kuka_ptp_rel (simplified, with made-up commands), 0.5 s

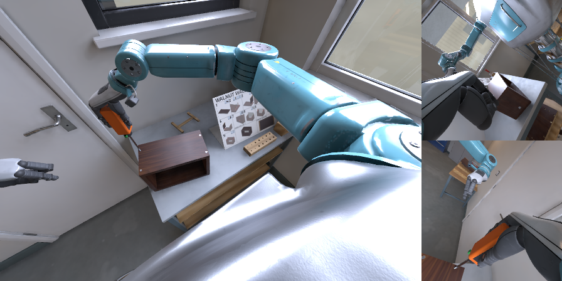R joints 90 21 -85 84 84 -49 3, 537 34 1143, 8 12 -99, 49 86 14, 38, tips 12 12 128, 23 65 129, 3 64 135. L joints 75 52 -76 71 137 -80 -102, 481 246 1088, 9 -36 -93, 32 89 -32, 0, tips 21 -44 81, 17 -48 124, 6 -43 74. Torso joints 419. Base. Head -34 52. Camera 97 -41 1468, 51 -34 -79, -55 -83 0

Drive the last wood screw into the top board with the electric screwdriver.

R: PTP_REL {A1 -1.13, A2 -0.23, A3 -0.29, A4 -0.66, A5 -0.56, A6 0.83, A7 -0.57}
R: GRIP(23.1)
L: PTP_REL {A1 0.04, A2 -0.26, A3 -0.02, A4 -0.49, A5 0.00, A6 -0.20, A7 -0.12}
